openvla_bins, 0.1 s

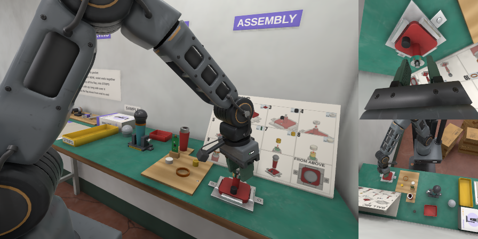R 175 145 470, 24 90 38, -42 -25 87, 40. Base. Camera 319, 7 -97 -25

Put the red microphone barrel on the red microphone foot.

128 121 127 128 128 128 107 128 128 128
